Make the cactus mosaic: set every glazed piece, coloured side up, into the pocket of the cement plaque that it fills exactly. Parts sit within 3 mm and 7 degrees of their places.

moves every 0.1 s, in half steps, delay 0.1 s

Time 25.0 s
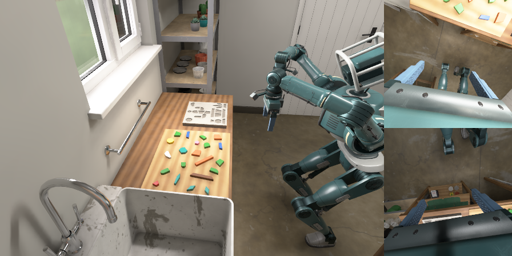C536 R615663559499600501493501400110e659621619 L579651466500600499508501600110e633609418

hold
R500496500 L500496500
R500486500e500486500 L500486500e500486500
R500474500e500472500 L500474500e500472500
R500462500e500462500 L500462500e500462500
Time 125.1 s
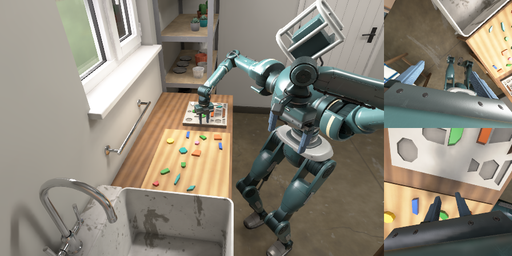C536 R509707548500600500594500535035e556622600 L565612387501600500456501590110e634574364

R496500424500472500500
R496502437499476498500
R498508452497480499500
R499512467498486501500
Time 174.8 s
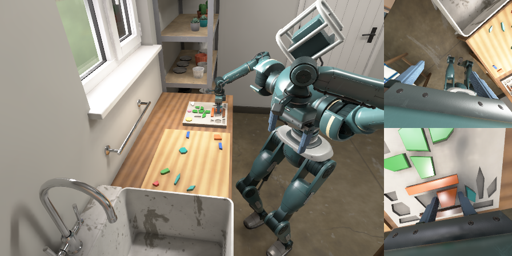C536 R537715599500600500516500599048e604626604 L565612386501600500456501590110e634574364

R500470496
R496460488500498500500e508490498
R492466470500494500500e502498499
R486480453500492500500
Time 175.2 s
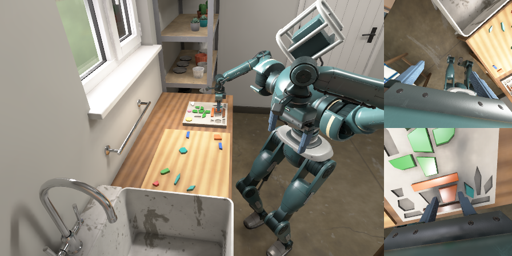C536 R536709598500600500515500599048e606625604 L565612387501600500456501590110e634574364

R481494434500488500500
R477500418500486500500
R474500406500484500500e442506509
R470500399499484498500e428510509
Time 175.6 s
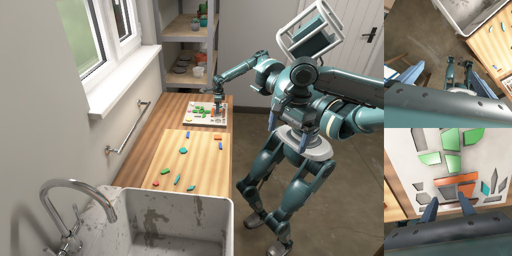C536 R533707585500600500507500600048e600624605 L565612387501600500456501590110e634574364

R469500397499482498500e418512505
R469500397498482501500
R472500398498482501500
R472502398500482500500
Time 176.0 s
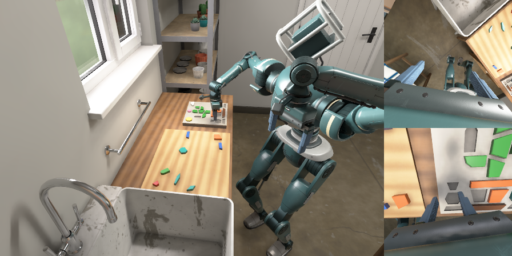C536 R526706562500600500493500600048e582626606 L565612387501600500456501590110e634574364

R469500397500484500500
R471500396500484500500
R470500394498482501500
R471502396497482499500
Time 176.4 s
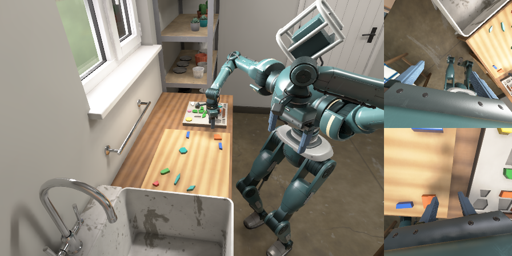C536 R520706540500600501481499598048e556624600 L565612387501600500456501590110e634574364

R471500396497482499500
R471500396500482500500
R471500396500482500500
R471500396498482501500
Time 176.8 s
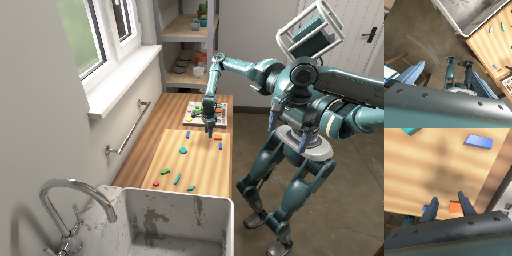C536 R514707517500600501468500595048e532621583 L565612387501600500456501590110e634574364

R471500396498482501500
R471500396498482501500
R472500398500482500500
R470500399500482500500
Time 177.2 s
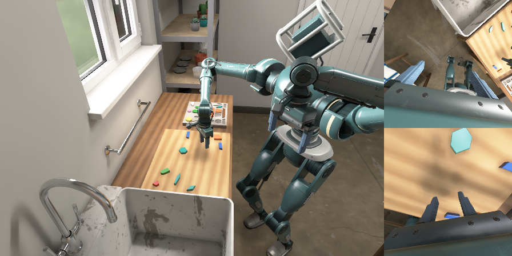C536 R507707494500600500455500589048e517621563 L565612387501600500456501590110e634574364

R469498397498482501500
R471500396498484501500
R472500398500484500500
R469500397498482501500
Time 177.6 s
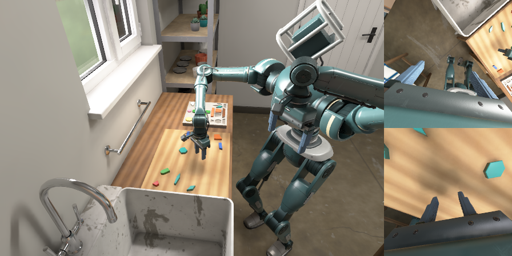C536 R501707472500600500444500583048e510623541 L565612387501600500456501590110e634574364

R470500399498482501500
R471500401498482501500
R472500402498484501500
R474502412501486502500
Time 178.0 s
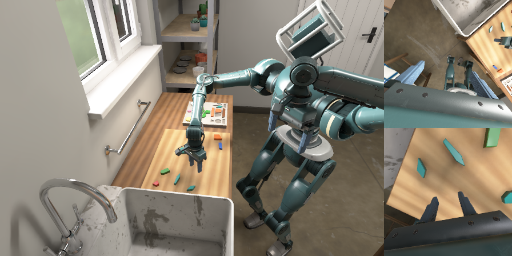C536 R496707452501600500434500575048e510627519 L565612387501600500456501590110e634574364

R478502428501488502500
R484506445498490501500
R488508461498492501500
R491512478
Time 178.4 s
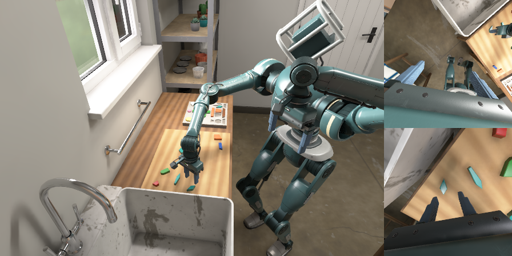C536 R491707434501600501427500568048e515631501 L565612386501600500456501590110e634574364

R495510489
R496506496
hold
R500502500
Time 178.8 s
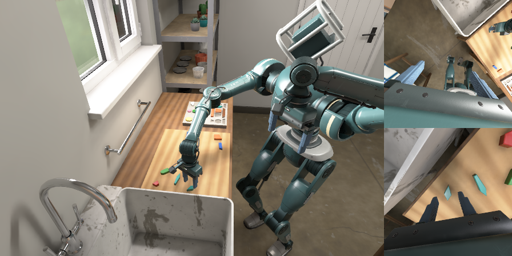C536 R489709430500600500425500566048e517633496 L565612386501600500456501590110e634574364

hold
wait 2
R502506499500498500484
R502514499500496500500
R504522498500496500500
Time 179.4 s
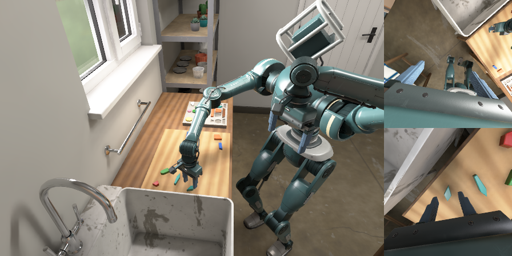C536 R490710430500600500425500566047e517633496 L565612386501600500456501590110e634574364

R503524501
R501524502
R500520500
R502516499
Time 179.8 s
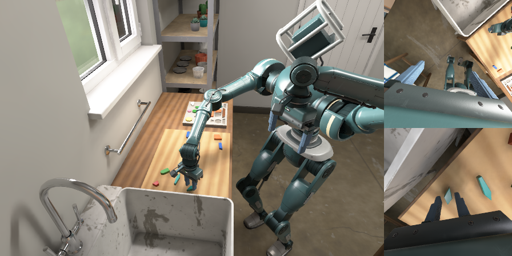C536 R490715430500600500424500565032e518636495 L565612386501600500456501590110e634574364

R500510500
hold
hold
hold
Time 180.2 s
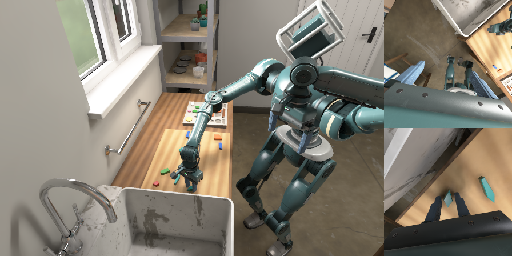C536 R490717430500600500424500565032e519638495 L565612386501600500456501590110e634574364

R500500500500500500468
hold
hold
hold
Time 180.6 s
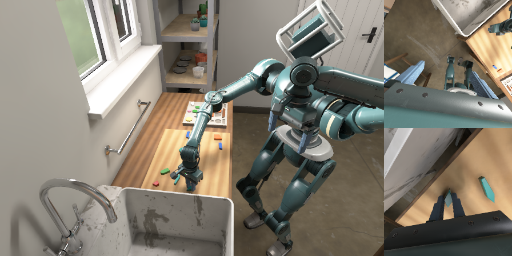C536 R490717430500600500424500565020e519638495 L565612386501600500456501590110e634574364

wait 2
R500494500
R500482500
R502470504
R504460512
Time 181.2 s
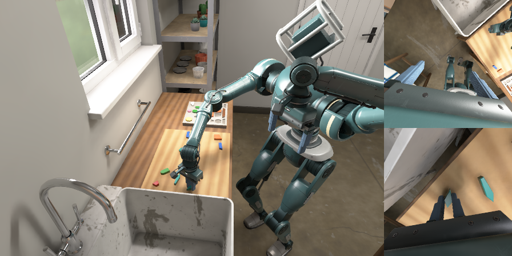C536 R490715430500600500424500564018e518636495 L565612386501600500456501590110e634574364

R508458530500504500500
R513460549500508500500
R518474572500512500500e470464579
R522488590501514497500e475466595
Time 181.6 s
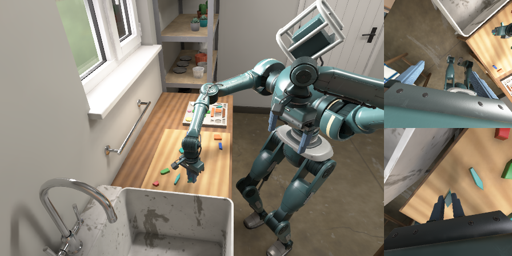C536 R491708434500600500425500566018e513630505 L565612386501600500456500590110e634574364

R527498600501514497500e482476598
R527502605502516499500e490484601
R528500607500516500500
R530500610500516500500
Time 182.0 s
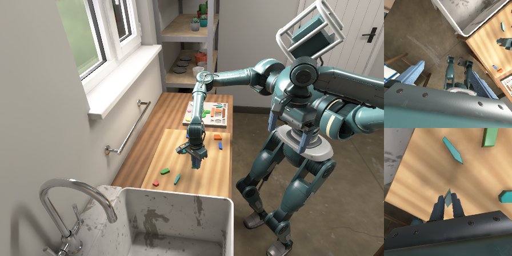C536 R497705457500600500433500575018e509624527 L565612386501600500456500590110e634574364

R529500608502516499500
R530502610502516499500
R529500608502516499500
R528500611501516497500
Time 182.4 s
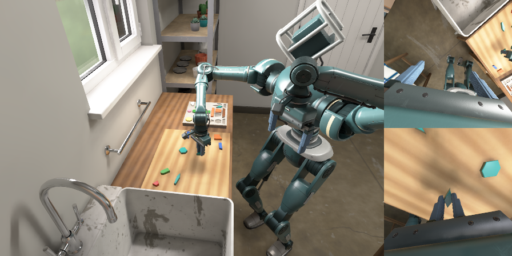C536 R503705478500600500442500581018e512622550 L565612387501600500456500590110e634574364

R527500609501516497500
R529500608500516500500e558496599
R530500610500518500500
R529500608502518499500
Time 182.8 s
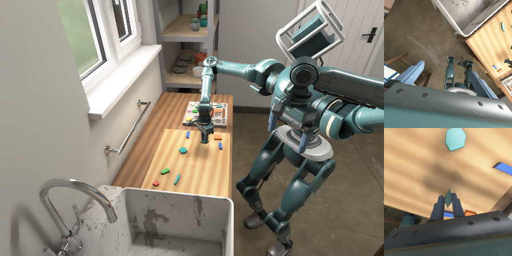C536 R509705505500600500454500589018e523621573 L565612386501600500456500590110e634574364

R529500608502516499500
R527500609502516499500
R527500609502516499500
R529500608500516500500
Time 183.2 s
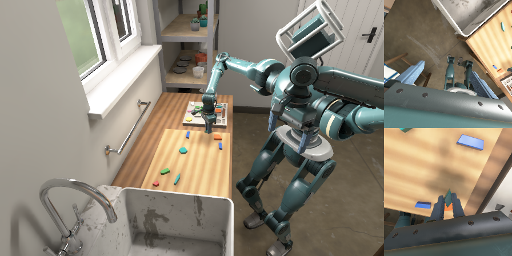C536 R516705529500600500466500594018e544623593 L565612386501600500456500590110e634574364

R530500610500516500500e624512548
R530500610503516501500e622512535
R527500609503516501500e616510523
R527500609502516499500
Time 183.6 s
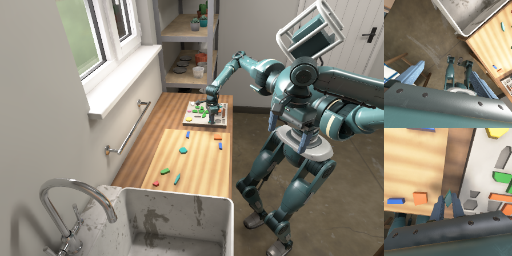C536 R522705553500600500477500597018e571625604 L565612387501600500456500590110e634574364

R529498608500518500500
R530498610500518500500
R529500608502516499500e573494495
R528500611502516499500e565498492
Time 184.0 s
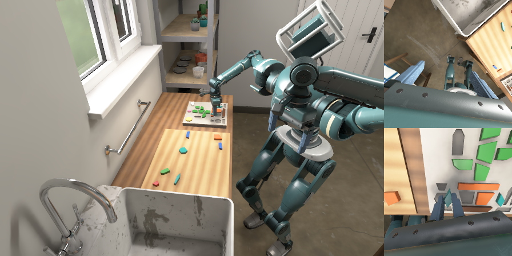C536 R528705576500600499490501600018e593624606 L565612387501600500456500590110e634574364

R528500611500516500500e555500490
R530500610500516500500e540498491
R527500605502516499500e532496493
R526498597502516499500e520502495
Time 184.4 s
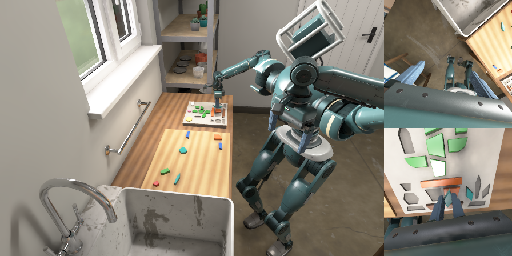C536 R534705601500600499502501600018e605624604 L565612387501600500456501590110e634574364

R522500585501514502500
R519502569501510502500
R514504551502508499500
R510506533
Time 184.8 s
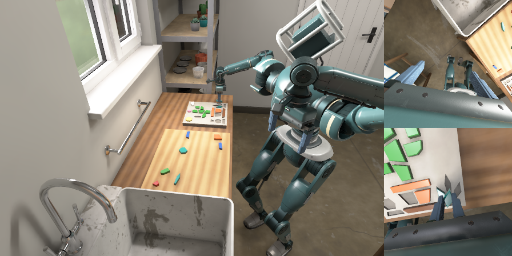C536 R539705618500600499512501599018e608624603 L565612387501600500456501590110e634574364

R504510518500502500500
R502510508500502500500
R500508504
hold
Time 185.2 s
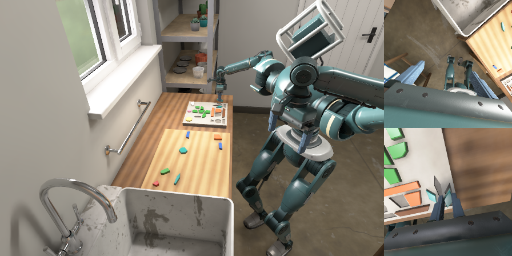C536 R541707624500600500515500599018e607625603 L565612386501600500456501590110e634574364

R499504498
hold
hold
R500500500
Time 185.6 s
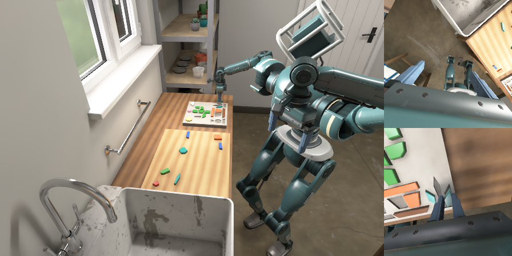C536 R540708624500600500515500599018e607625603 L565612386501600500456501590110e634574364

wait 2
R500506500500496500500
R500514500500494500500
R498518501500494500500e496516500
R498518501500496500500e496516500
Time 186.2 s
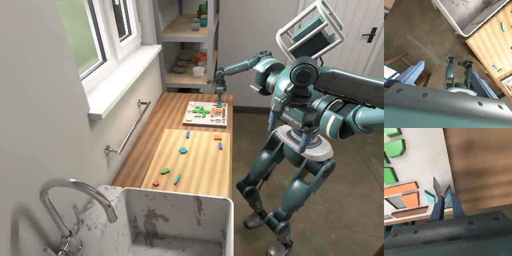C536 R540710624500600500512500599018e607625603 L565612386501600500456501590110e634574364

R501516502
R500512500
R500510500
R500510500
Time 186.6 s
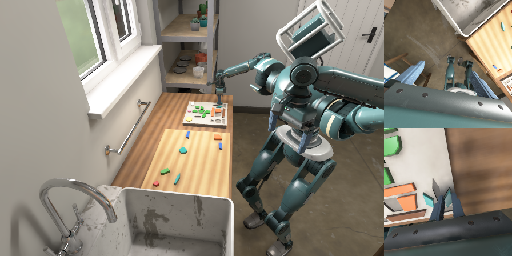C536 R540713624500600500511500599018e606627603 L565612386501600500456501590110e634574364

R500508500
R500506500
R500504500
R500504500
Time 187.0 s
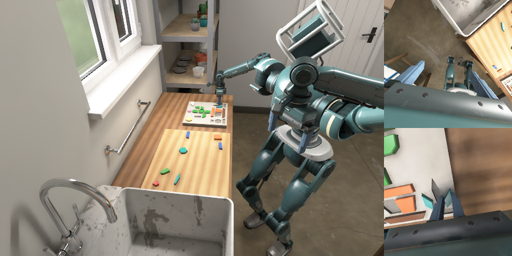C536 R540715624500600500511500599018e605628603 L565612386501600500456501590110e634574364

hold
hold
R500502500500500500510
R500502500500500500508
hold
